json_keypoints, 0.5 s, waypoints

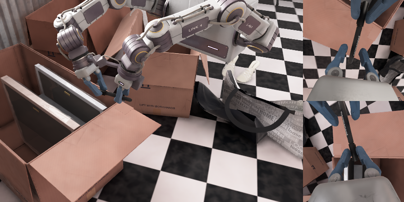R 504 -101 574, -10 51 -86, 98 20 0, 13. L 487 -21 584, 6 -28 -96, -98 -21 0, 28. Camera 977 451 1106, -63 -46 -63, -61 79 4
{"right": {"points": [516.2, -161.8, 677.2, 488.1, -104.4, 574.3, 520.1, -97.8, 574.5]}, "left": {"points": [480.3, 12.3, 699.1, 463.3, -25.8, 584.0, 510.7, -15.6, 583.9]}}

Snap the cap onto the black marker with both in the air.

{"right": {"points": [515.9, -160.0, 677.7, 494.3, -102.3, 574.3, 513.9, -98.2, 574.4]}, "left": {"points": [469.8, 58.3, 653.3, 465.4, -38.2, 578.1, 512.8, -28.1, 578.0]}}
